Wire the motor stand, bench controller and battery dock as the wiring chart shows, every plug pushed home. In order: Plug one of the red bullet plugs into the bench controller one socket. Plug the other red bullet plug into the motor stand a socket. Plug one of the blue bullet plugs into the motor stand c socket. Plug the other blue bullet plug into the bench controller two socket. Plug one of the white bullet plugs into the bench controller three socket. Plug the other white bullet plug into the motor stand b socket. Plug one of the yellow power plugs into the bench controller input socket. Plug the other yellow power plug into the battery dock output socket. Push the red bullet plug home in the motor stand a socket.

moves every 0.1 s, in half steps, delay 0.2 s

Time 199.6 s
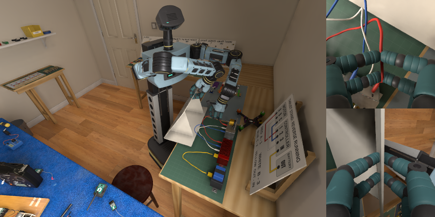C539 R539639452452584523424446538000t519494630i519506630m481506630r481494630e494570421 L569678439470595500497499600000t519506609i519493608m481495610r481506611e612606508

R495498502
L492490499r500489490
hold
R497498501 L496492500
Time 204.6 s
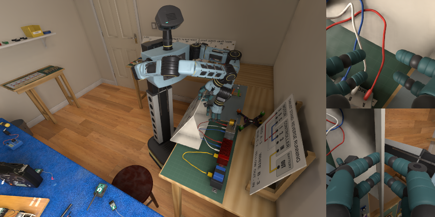C539 R550640446449583525426444537000t519494630i519506630m481506630r481494630e503577425 L568685443474597499497500600037t519527611i519473611m481473611r481527611e613607510

L521498498499522493500t500499500i500501500m500501500r500499500
L530498496498532490500t500497499i500505498m500505498r500495498
L535500496497538488500t500497499i500503499m500507499r500493499
L539500496497542488500m500503499r500497499
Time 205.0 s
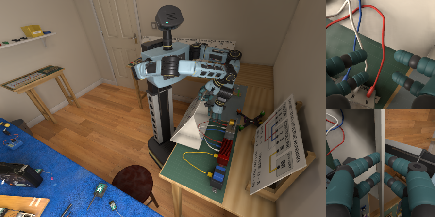C539 R550640446449583525426444537000t519494630i519506630m481506630r481494630e503577425 L570685443476597501505501600034t519525610i519475610m481475611r481525611e613607509

L538498498498542486500t500495497i500506497m500505497r500495497
L537498497497540488500t500495499i500505499m500503499r500496499
L532498497497536488500t500498499i500503498m500504498r500496498
L528498497498530490500t500498501i500502501m500502501r500498501
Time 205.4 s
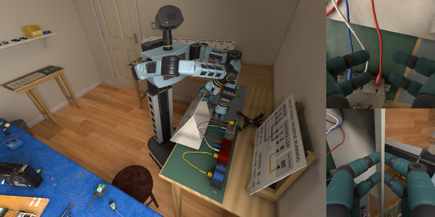C539 R550640446449583525426444537000t519494630i519506630m481506630r481494630e503577425 L577685442484599504530501595024t519520608i519480608m481480609r481520609e612606508

L520498500499522493500t500498500i500503499m500503499r500497499
L511498501498514495500t500500501i500499501m500499501r500501501
Lt500498499i500503499m500504499r500496499
Lt500500501i500500501m500499501r500501501
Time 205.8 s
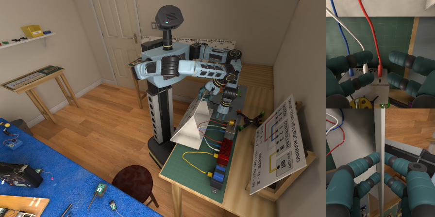C539 R550640446449583525426444537000t519494630i519506630m481506630r481494630e503577425 L582685442490599505546500589018t519517608i519483608m481483608r481516608e612606508

L497500501i500500501
hold
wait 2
L500516500498500495500
L503532499494500489500e493506490
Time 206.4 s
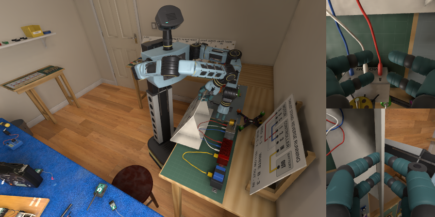C539 R550640446449583525426444537000t519494630i519506630m481506630r481494630e503577425 L583685442491599504548500588018t519518609i519483609m481483609r481517609e612606508

L503540499491500485500e492506488
L503536499491500485500
L500532500
L500528500
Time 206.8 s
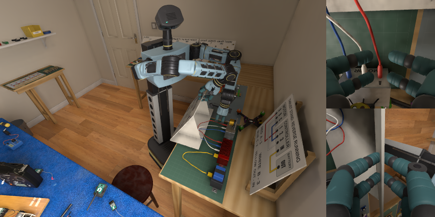C539 R550640446449583525426444537000t519494630i519506630m481506630r481494630e503577425 L584690441497600502548500588018t519517609i519483609m481483609r481517609e611606506

L497526501
R497498501 L497524501
L499516502
hold
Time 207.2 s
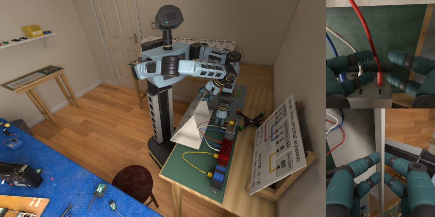C539 R550640446449583525426444537000t519494630i519506630m481506630r481494630e503577425 L584695441500600500548500588018t519517609i519483609m481483609r481517609e610608506

hold
hold
Lt500495500i500505500m500505500r500495500
L497498501
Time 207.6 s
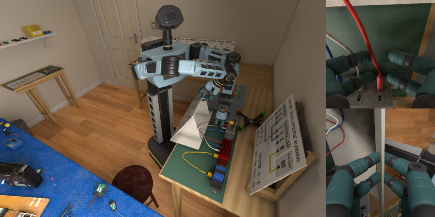C539 R550640446449583525426444537000t519494630i519506630m481506630r481494630e503577425 L584697441500600500548500588018t519517609i519483609m481483609r481517609e610609506

Lt500495500i500505500m500505500r500495500
Lt500495500i500505500m500505500r500495500
Rt499528482i500458457r501539467 Lt500495500i500505500m500505500r500495500
Lt500495500i500505500m500505500r500495500
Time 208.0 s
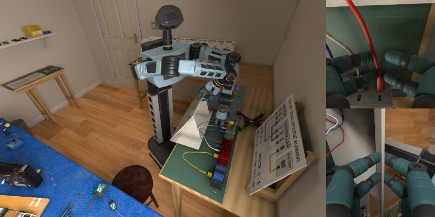C539 R550640446449583525426444537000t519494630i519506630m481506630r481494630e503577425 L584697441500600500548500588008t519512609i519488609m481487609r481512609e610609506

Lt500495500i500505500m500505500r500495500
Lt500495500i500505500m500499500r500497500
Lt500495500i500505500m500499500r500500499
Lt500494499i500506499m500499499
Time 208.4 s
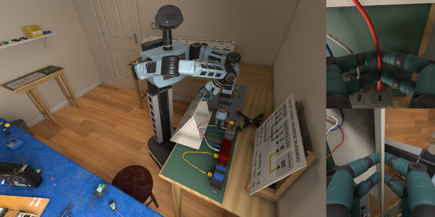C539 R550640446449583525426444537000t518494630i519506630m481506630r481494630e503577425 L584697441500600500548500588000t519506610i519493610m481491610r481508610e610609505

Lr500501499
Lt500497497i500504496m500503498r500497498
Lt500495495i500508493m500507496r500493496
Lt500493493i500511491m500510494r500490494
Lt500492493i500513490m500510493r500490493
